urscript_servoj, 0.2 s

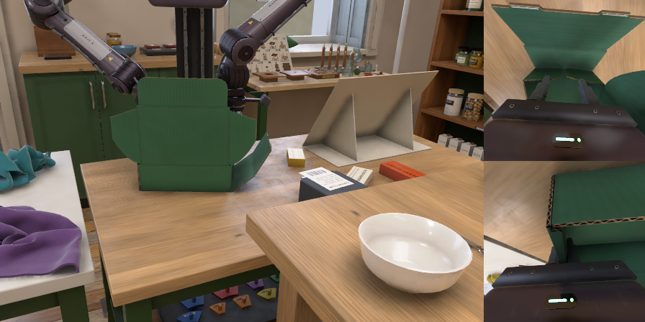R joints 47 31 -107 89 -13 -54 114, 424 -88 33, 50 0 -86, -2 100 -1, 10. L joints 74 31 -120 92 -52 -15 60, 399 147 84, 1 0 -100, 100 0 1, 57. Torso joints 901. Base. Camera 1432 163 484, -92 1 -38, 0 100 3
servoj([0.8214, 0.5422, -1.8724, 1.5601, -0.2259, -0.9486, 1.9917]) # right
rq_move(232) # right
servoj([1.2994, 0.5382, -2.1021, 1.6044, -0.9014, -0.2565, 1.0395]) # left
rq_move(124) # left
set_torso([0.901])
set_base([0.000, 0.000, 0.0000])

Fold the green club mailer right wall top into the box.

servoj([0.8011, 0.5118, -1.8904, 1.4890, -0.1898, -0.9033, 1.9816]) # right
rq_move(198) # right
servoj([1.3115, 0.5455, -2.0978, 1.6159, -0.9171, -0.2456, 1.0442]) # left
rq_move(121) # left
set_torso([0.899])
set_base([0.000, 0.000, -0.0002])
